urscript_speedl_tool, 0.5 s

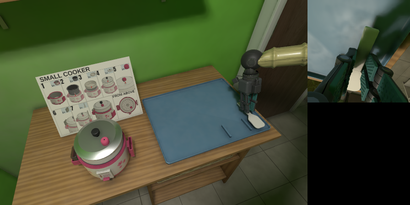R 420 647 553, 10 93 -34, 95 1 32, 19. Base. Camera 1531, -4 73 68, 100 6 0

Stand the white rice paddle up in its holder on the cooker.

speedl(in_tool([-0.023, -0.174, -0.052, 0.19, 0.39, -0.44]), a=5)
rq_move(254)
set_base([0.000, 0.000, 0.000])
